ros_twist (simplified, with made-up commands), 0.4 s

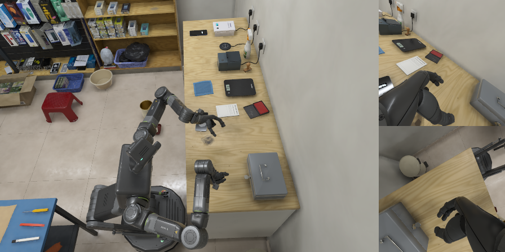R 519 -36 1024, 80 33 -50, -46 -19 -87, 22, tips 15 28 125, 24 65 126, 6 65 125, -10 40 66, -21 39 60. L 513 251 1049, 59 -55 -59, -59 -79 15, 80, tips 15 0 124, 24 -94 126, 6 -95 125, -10 -40 66, -22 -39 60. Base. Camera 382 -588 2275, -3 58 -81, 100 -3 -5

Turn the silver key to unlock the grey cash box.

right_twist: {linear: {x: -0.001, y: -0.001, z: 0.000}, angular: {x: 0.00, y: 0.00, z: 0.00}}
right_gripper: {position: 0.022}
right_thumb: {thumb_x: 0.000, thumb_y: 0.000, thumb_z: 0.000}
right_index: {index_x: 0.000, index_y: 0.000, index_z: 0.000}
right_middle: {middle_x: 0.000, middle_y: 0.000, middle_z: 0.000}
right_ring: {ring_x: 0.000, ring_y: 0.000, ring_z: 0.000}
right_little: {little_x: 0.000, little_y: 0.000, little_z: 0.000}
left_twist: {linear: {x: -0.001, y: -0.001, z: 0.000}, angular: {x: 0.00, y: 0.00, z: 0.00}}
left_gripper: {position: 0.080}
left_thumb: {thumb_x: 0.000, thumb_y: 0.000, thumb_z: 0.000}
left_index: {index_x: 0.000, index_y: 0.000, index_z: 0.000}
left_middle: {middle_x: 0.000, middle_y: 0.000, middle_z: 0.000}
left_ring: {ring_x: 0.000, ring_y: 0.000, ring_z: 0.000}
left_little: {little_x: 0.000, little_y: 0.000, little_z: 0.000}
cmd_vel: {linear: {x: 0.043, y: -0.077}, angular: {z: -0.016}}
